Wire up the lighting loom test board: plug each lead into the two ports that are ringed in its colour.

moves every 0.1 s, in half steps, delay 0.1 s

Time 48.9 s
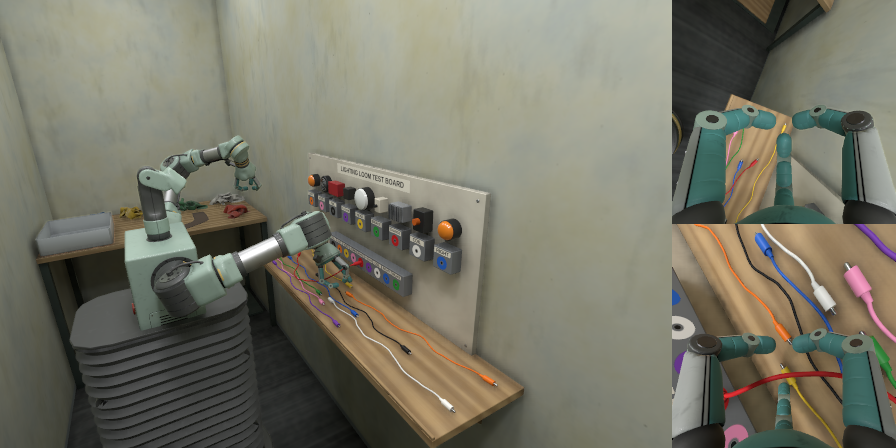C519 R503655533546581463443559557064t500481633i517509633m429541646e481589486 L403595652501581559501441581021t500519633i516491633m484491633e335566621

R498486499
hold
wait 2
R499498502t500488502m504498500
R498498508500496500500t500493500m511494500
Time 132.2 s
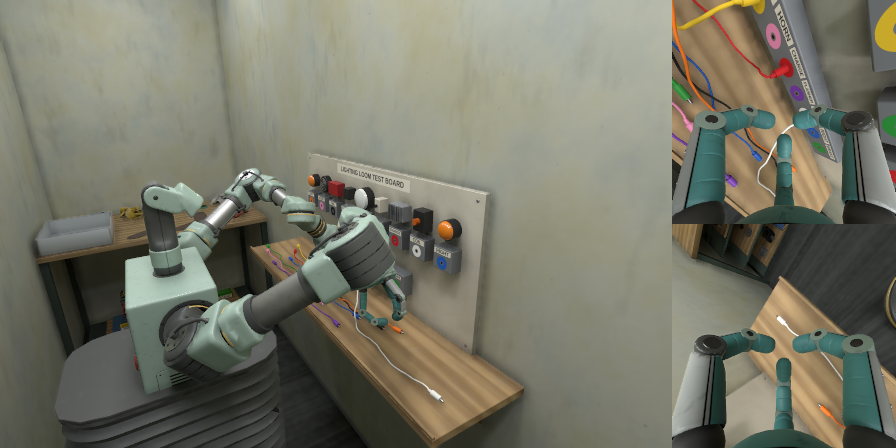C519 R530627428532581451455559567022t500481633i517509633m483509632e511568389 L503624528552575542558434547022t500519633i516490633m483491633e423569555

R491510513 L416458579498464504500
L415460581498466504500
R497498501 L415464581496464503500
L415464581496464503500
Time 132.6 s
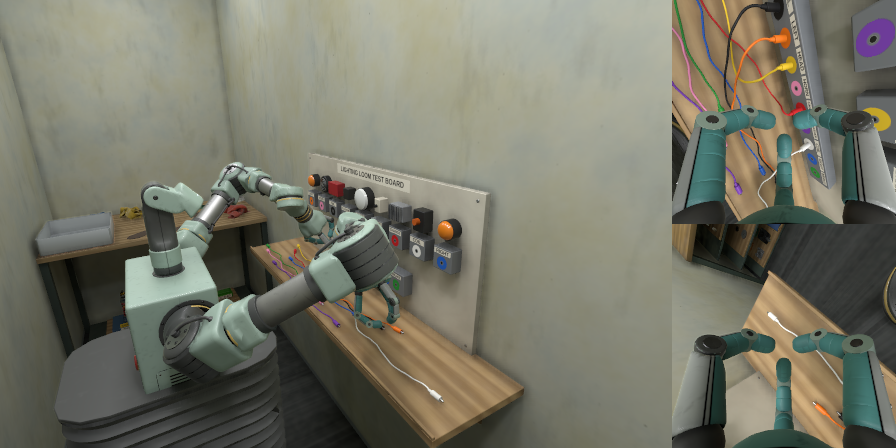C519 R528630431532581450457559568022t500481633i517509633m483509632e512569391 L488617543541576550548435560022t500519633i516490633m483491633e409565559

L415466581496464503500
L415464581498466504500
L415464581498466504500
L415464581496464503500
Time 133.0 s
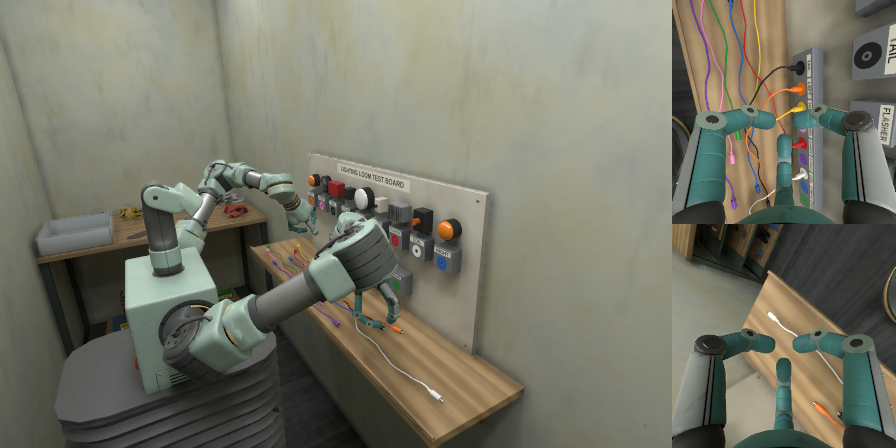C519 R528630431532581450457559568022t500481633i517509633m483509632e512569391 L472611558528578556535438570022t500519633i516490633m483491633e394564563

L415464581497464501500
L416464582497466501500
L417464580497466501500
L418462578497466501500
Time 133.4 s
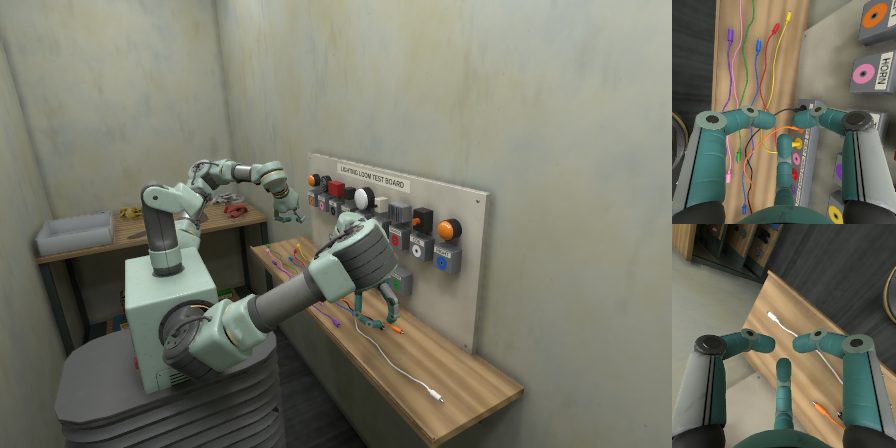C519 R528630431532581450457559568022t500481633i517509633m483509632e512569391 L457606573516580559519439577022t500519633i516490633m483491633e381564564

L420462575497468501500
L422462571499474502500e452506501
L430466565499480502500
L441470554499486502500
